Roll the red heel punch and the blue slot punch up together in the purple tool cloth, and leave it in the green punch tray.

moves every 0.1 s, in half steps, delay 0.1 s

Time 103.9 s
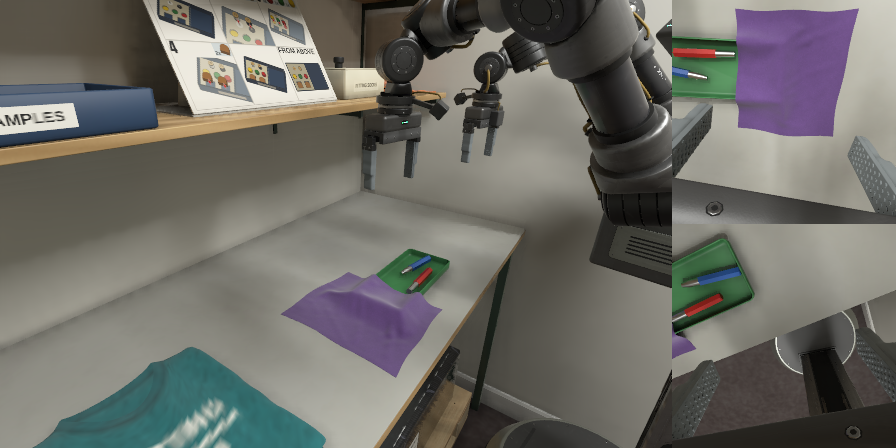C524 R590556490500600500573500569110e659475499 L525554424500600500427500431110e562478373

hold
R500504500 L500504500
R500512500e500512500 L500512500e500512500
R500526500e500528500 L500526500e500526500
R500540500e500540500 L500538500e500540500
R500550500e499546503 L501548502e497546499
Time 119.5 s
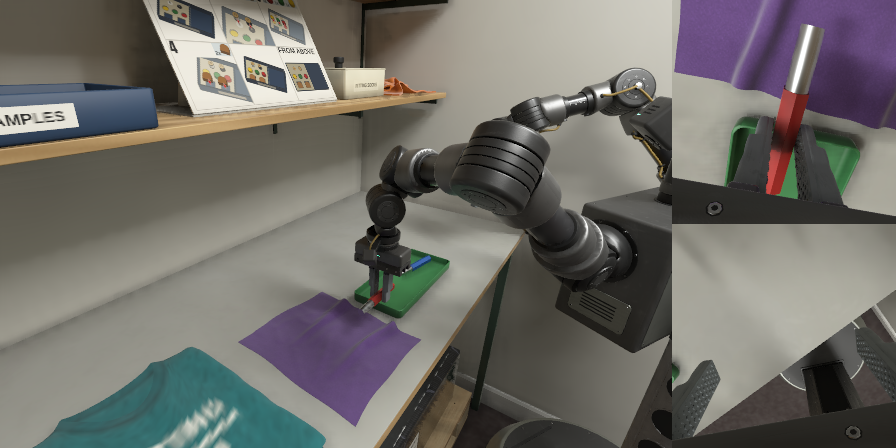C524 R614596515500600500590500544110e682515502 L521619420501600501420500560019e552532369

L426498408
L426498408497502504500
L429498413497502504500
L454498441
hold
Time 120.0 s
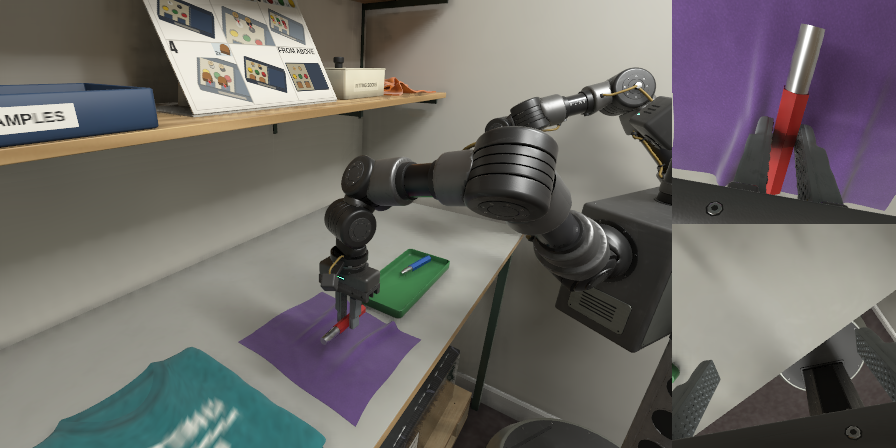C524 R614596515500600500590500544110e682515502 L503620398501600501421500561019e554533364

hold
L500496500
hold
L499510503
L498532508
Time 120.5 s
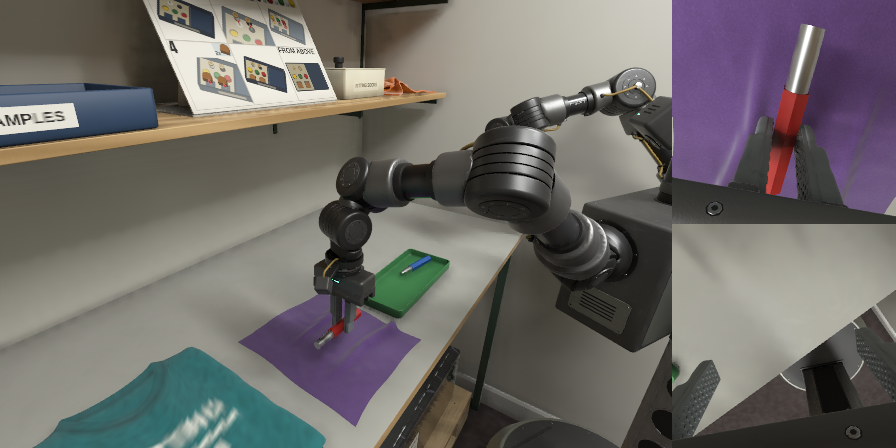C524 R614596515500600500590500544110e682515502 L502620396500600500421500561019e554533365

L498550508
L498552505
L501540502
L502522499
L502508499501500502510
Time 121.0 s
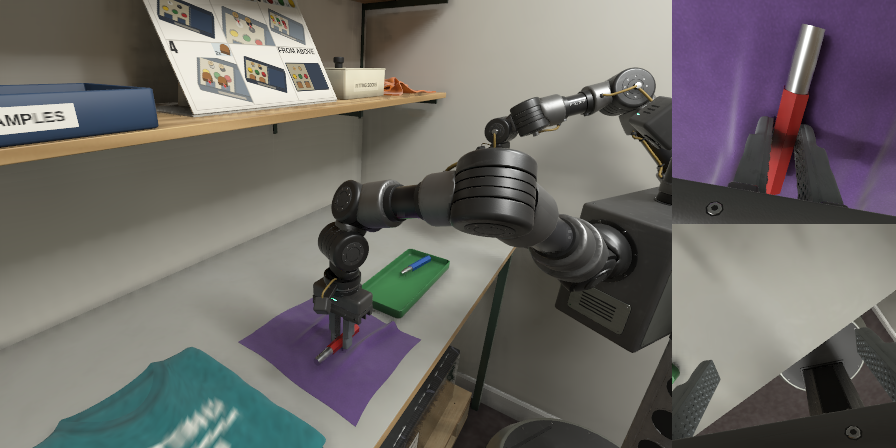C524 R614596515500600500590500544110e682515502 L502631398500600500421500561019e550539364

L503502501500500500507
hold
L500498500
hold
hold
hold
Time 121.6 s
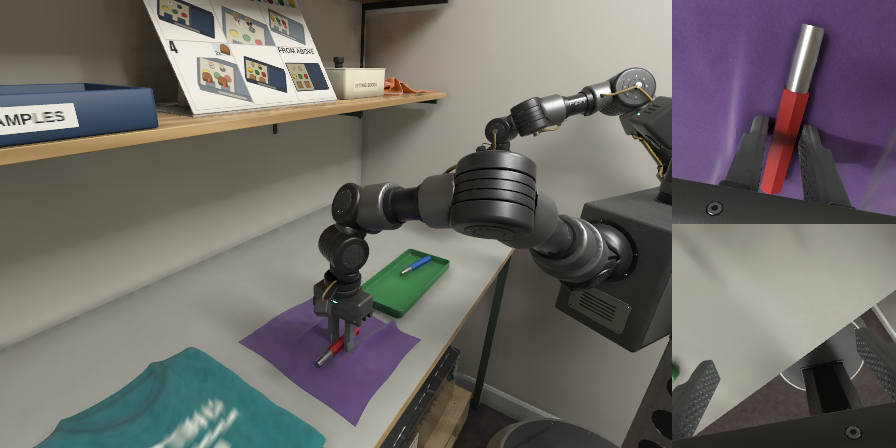C524 R614596515500600500590500544110e682515502 L502631398500600500421500561026e550540364

L503462505
L509428511
L526432538
L546464563500504500503
L556490581
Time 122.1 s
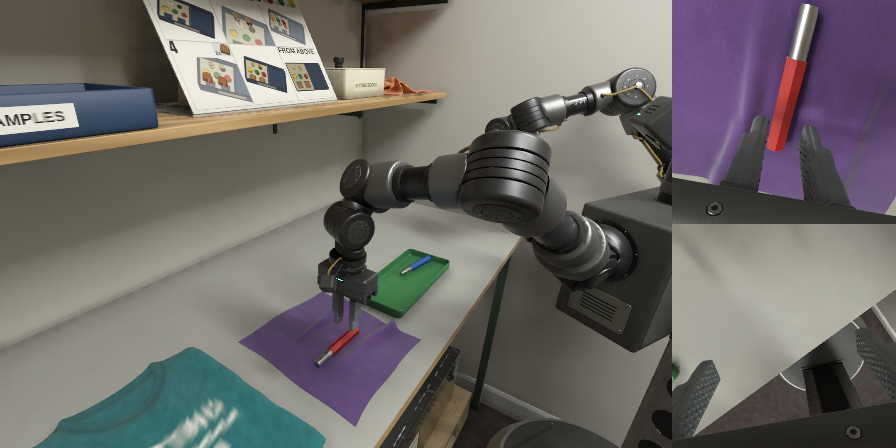C524 R614596515500600500590500544110e682515502 L505621403500600500421500561026e553534365

L557498587500504500500
L562500592502506499500
L565500592502506499500e486490537
L565500592502506499500
L562500592
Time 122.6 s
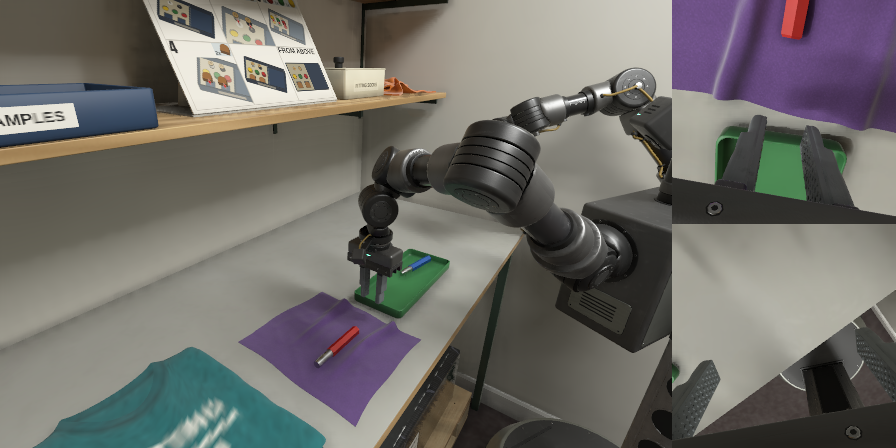C524 R614596515500600500590500544110e682515502 L520620425500600500424500565029e551532371

L562500592502504499503
L562500592502504499500
L563500593502506499500
L565498592502506499500
L565498592501506497500
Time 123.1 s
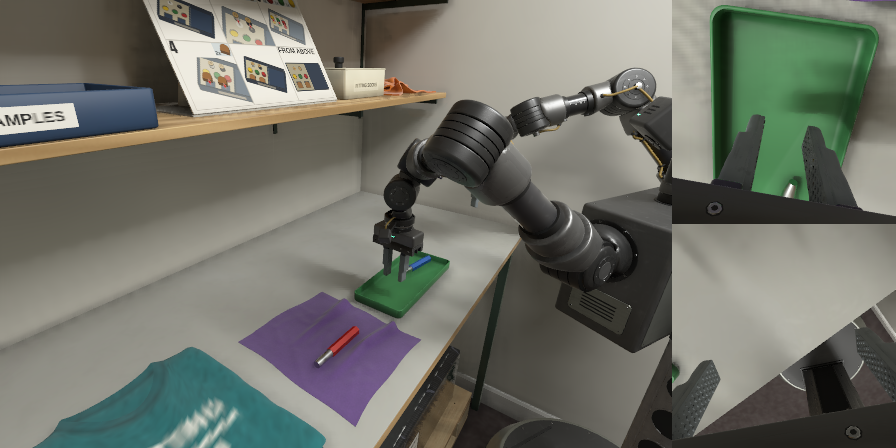C524 R614596515500600500590500544110e682515502 L536620447499600500427500568032e547527388

L563500593
L563500593502504499500e495494590
L563500593502506499503e483514585
L562500592502506499500e479524587
L557500587502504499500e484526587
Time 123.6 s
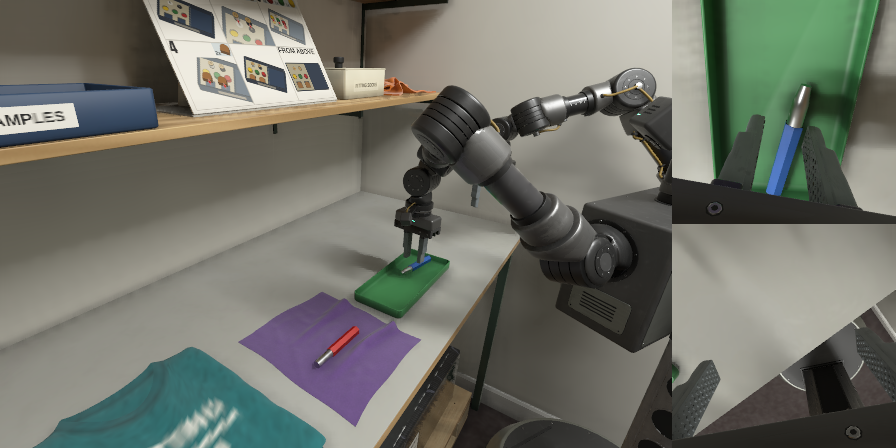C524 R614596515500600500590500544110e682515502 L552620470500600499430500571032e546524410

L539500558e490520556
hold
hold
hold
hold
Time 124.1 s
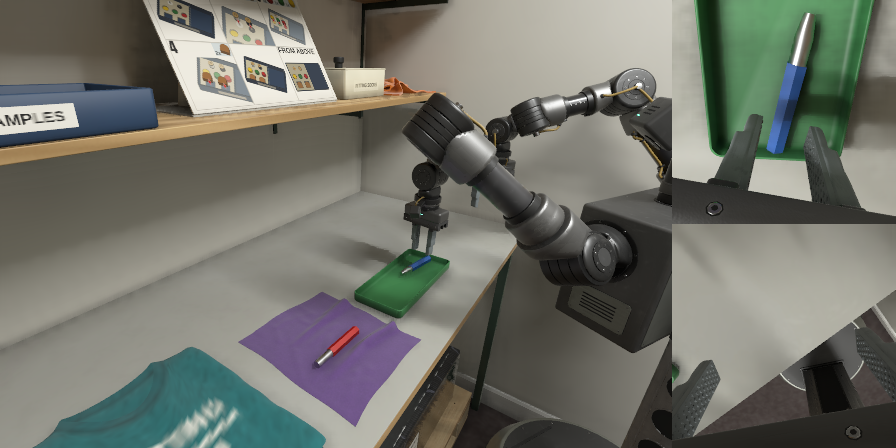C524 R614596515500600500590500544110e682516502 L558620480500600500431500572035e544528422

L501500502
hold
hold
hold
L498518501500502500500
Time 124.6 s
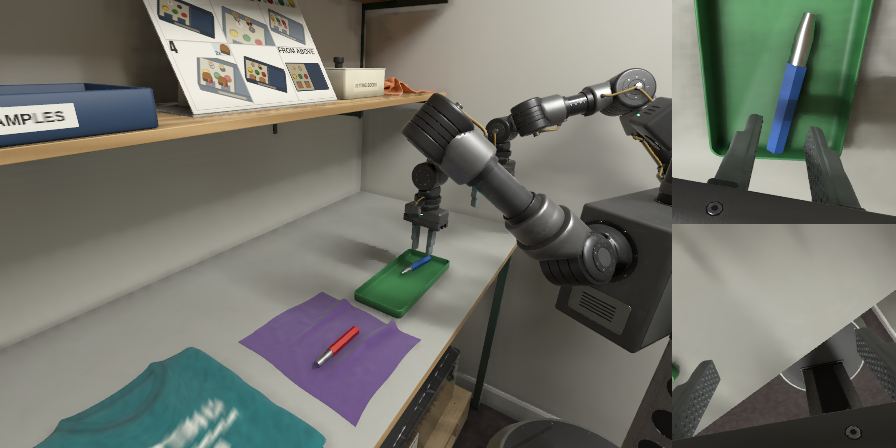C524 R614596515500600500590500544110e682516502 L558620480500600500431500572035e544528422

L498536501
L498550501
L500548500
L500534500
L502518499
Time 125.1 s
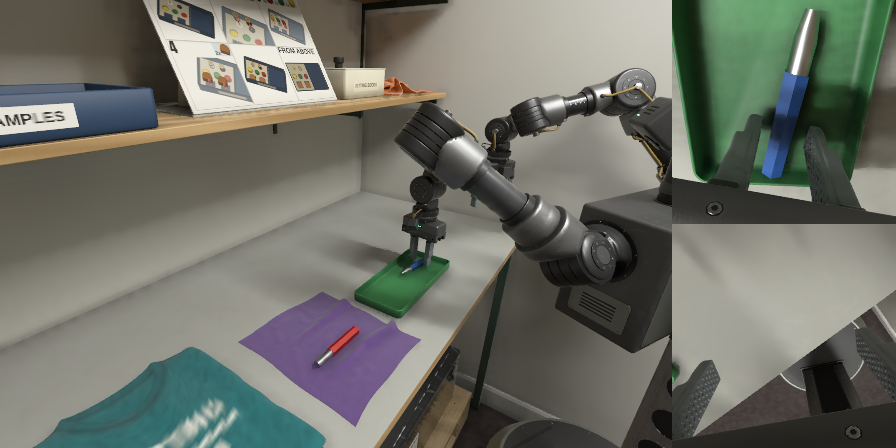C524 R614596515500600500590500544110e682516502 L558629480500600500431500573035e542532426

L502506499
L500502500
hold
L500500500500500500465
hold
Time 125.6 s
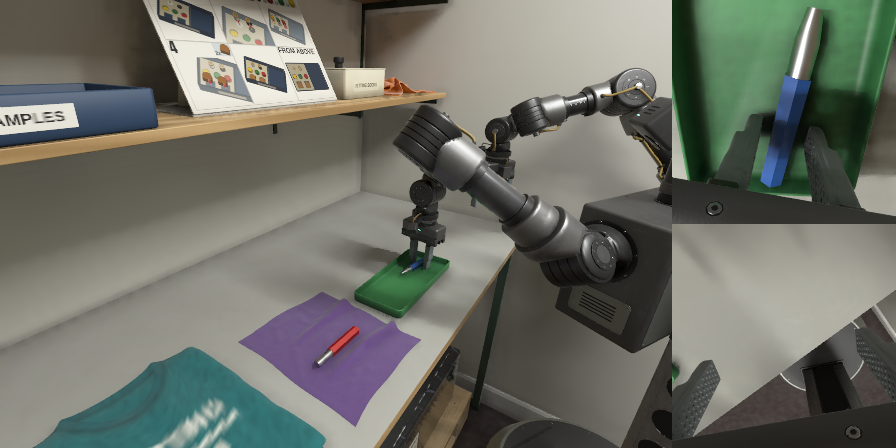C524 R614596515500600500590500544110e682516502 L558631480500600500431500573035e541533427

hold
hold
hold
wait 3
L499460498
L494424489
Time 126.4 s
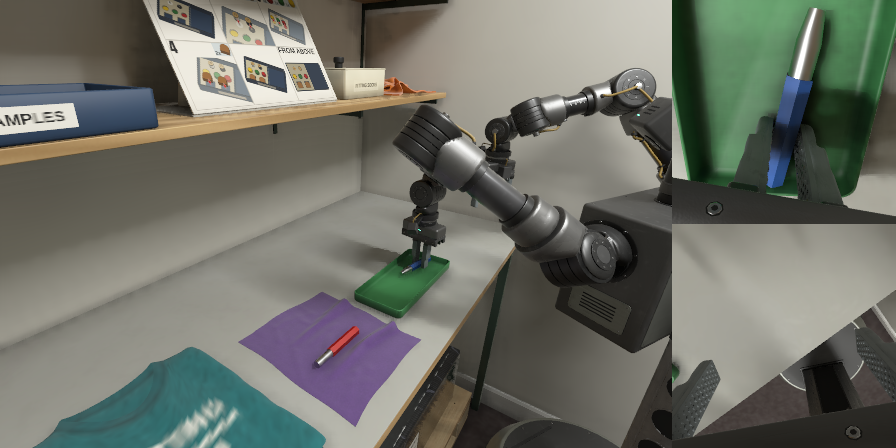C524 R614596515500600500590500544110e682516502 L558631480500600500431500573019e541533427

L481428462
L465458432500496500500
L452486412
L445498405500494500500
L446502402498494501500e491526397
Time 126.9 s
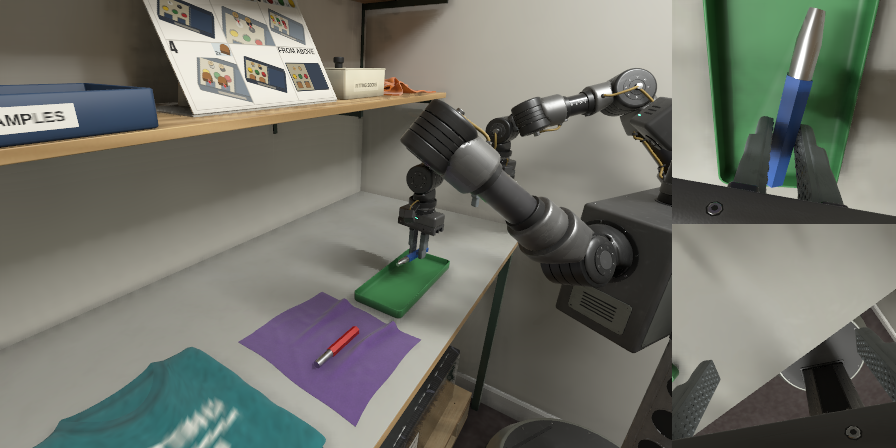C524 R614596515500600500590500544110e682516502 L551619469500600501430500572019e541530409

L449500403e511508405
L448498401498496501500e527494408
L448498401498494501500e533492411
L446498402498494501500e535494419
L445500400498494501500e543488428
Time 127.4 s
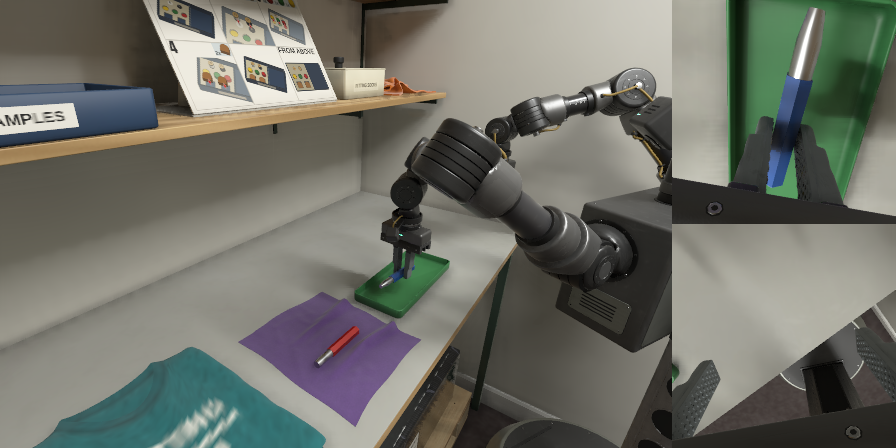C524 R614596515500600500590500544110e682515502 L538619444501600501427500568019e544534383

L445498400e542492431
L445496400499494503500e536502437
L446498402499494503500e531508444
L445500400498494501500e532502455
L445498400498494501500e537482473
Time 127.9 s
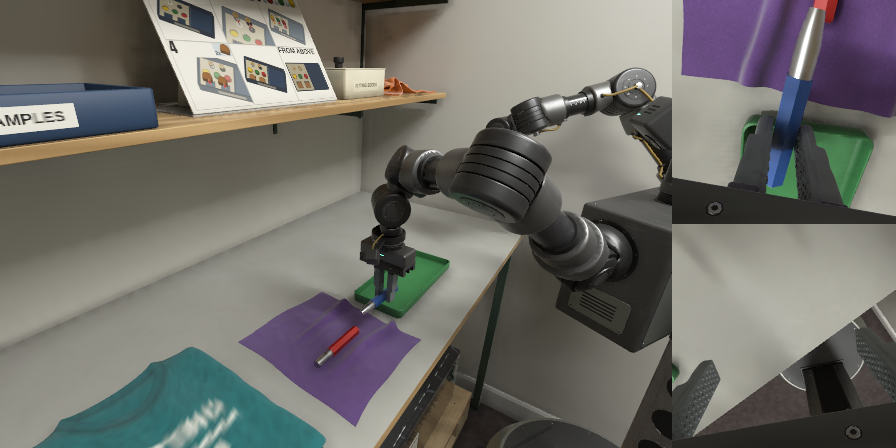C524 R614596515500600500590500544110e682515502 L524619420501600501424500565019e553534366

L444496398e535478481
L446496397497494504500e527486483
L450498404
L465498437
L486496474498498501500
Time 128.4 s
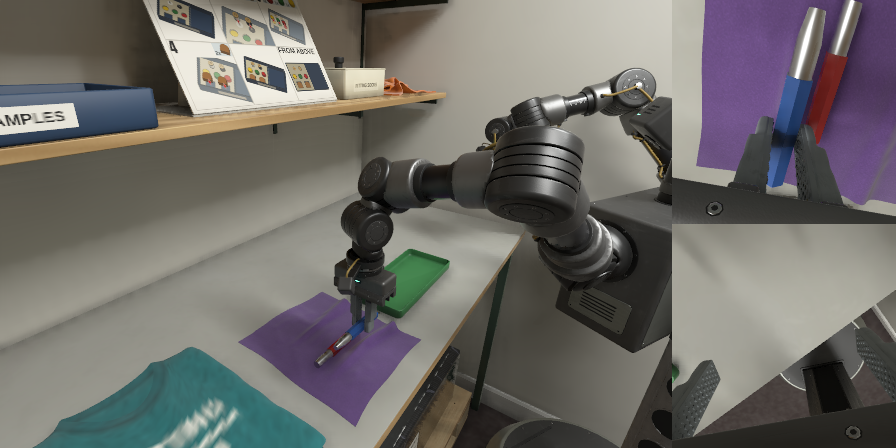C524 R614596515500600500590500544110e682515502 L511620395501600501422500562019e560532359

hold
hold
hold
L499498498
L500502500
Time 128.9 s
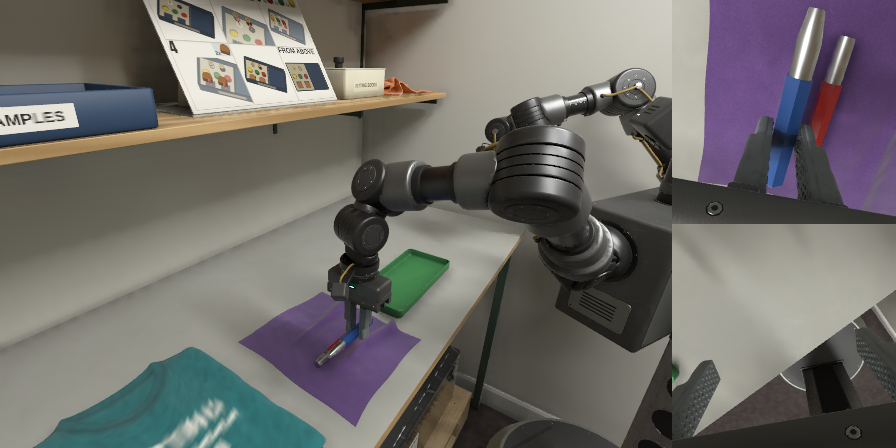C524 R614596515500600500590500544110e682515502 L509619392500600500421500561019e560532359

L504522507
L509544513
L509554511
L504548503499500503500
L500532500
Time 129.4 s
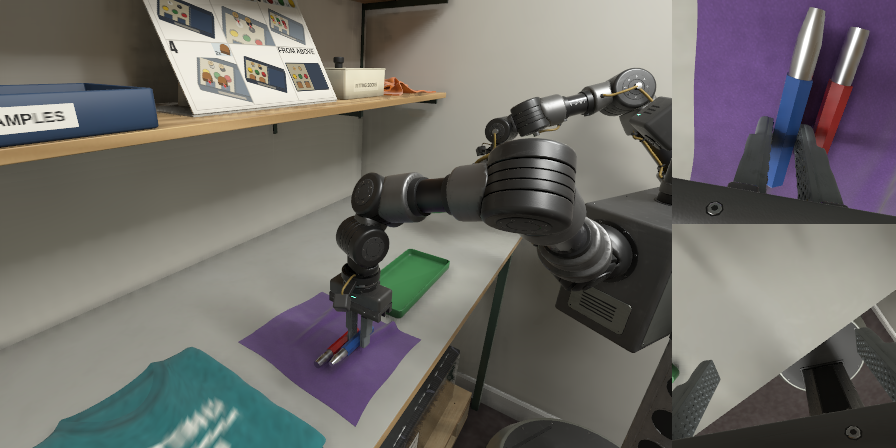C524 R614596515500600500590500544110e682515502 L510627394501600500421500561019e557536358

L502514499500500500510
L503504501500500500507
hold
hold
hold
